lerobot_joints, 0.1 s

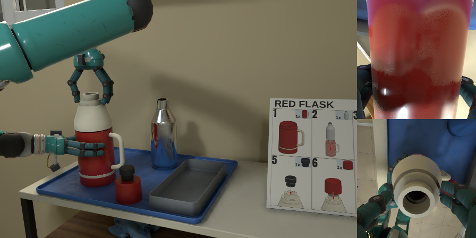R joints 110 63 -82 102 109 -89 144, 452 -161 267, -1 1 -100, 14 -99 -1, 75, tips 0 -47 145, 12 45 146, -12 45 146. L joints 60 24 -78 108 -29 -51 -6, 452 -162 125, 72 -68 -14, 69 73 1, 104, tips 0 61 146, 12 -61 147, -12 -60 147. Torso joints 475. Base. Camera -357 -781 431, 90 38 -23, 38 -92 -3
{"right_j1.pos": 110.0, "right_j2.pos": 63.3, "right_j3.pos": -81.7, "right_j4.pos": 101.8, "right_j5.pos": 109.2, "right_j6.pos": -88.7, "right_j7.pos": 143.5, "right_grip.pos": 59, "right_thumb_x.pos": 0.0, "right_thumb_y.pos": -46.8, "right_thumb_z.pos": 145.0, "right_index_x.pos": 11.5, "right_index_y.pos": 45.3, "right_index_z.pos": 146.4, "right_middle_x.pos": -11.5, "right_middle_y.pos": 44.8, "right_middle_z.pos": 146.5, "left_j1.pos": 59.8, "left_j2.pos": 23.8, "left_j3.pos": -78.5, "left_j4.pos": 107.7, "left_j5.pos": -29.5, "left_j6.pos": -51.3, "left_j7.pos": -5.6, "left_grip.pos": 82, "left_thumb_x.pos": 0.0, "left_thumb_y.pos": 60.7, "left_thumb_z.pos": 145.6, "left_index_x.pos": 11.5, "left_index_y.pos": -60.7, "left_index_z.pos": 146.7, "left_middle_x.pos": -11.5, "left_middle_y.pos": -59.6, "left_middle_z.pos": 146.9, "t1.pos": 475.2, "forward.pos": 0.0, "left.pos": 0.0, "turn_left.pos": 0.0}

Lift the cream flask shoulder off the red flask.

{"right_j1.pos": 110.1, "right_j2.pos": 63.5, "right_j3.pos": -81.6, "right_j4.pos": 101.7, "right_j5.pos": 109.2, "right_j6.pos": -88.7, "right_j7.pos": 143.2, "right_grip.pos": 58, "right_thumb_x.pos": 0.0, "right_thumb_y.pos": -44.3, "right_thumb_z.pos": 145.0, "right_index_x.pos": 11.5, "right_index_y.pos": 43.0, "right_index_z.pos": 146.4, "right_middle_x.pos": -11.5, "right_middle_y.pos": 43.0, "right_middle_z.pos": 146.5, "left_j1.pos": 59.5, "left_j2.pos": 23.8, "left_j3.pos": -78.8, "left_j4.pos": 107.2, "left_j5.pos": -29.5, "left_j6.pos": -51.1, "left_j7.pos": -5.5, "left_grip.pos": 70, "left_thumb_x.pos": 0.0, "left_thumb_y.pos": 17.4, "left_thumb_z.pos": 142.3, "left_index_x.pos": 11.5, "left_index_y.pos": -25.5, "left_index_z.pos": 145.9, "left_middle_x.pos": -11.5, "left_middle_y.pos": -23.7, "left_middle_z.pos": 146.0, "t1.pos": 474.7, "forward.pos": -0.1, "left.pos": -0.1, "turn_left.pos": 0.0}
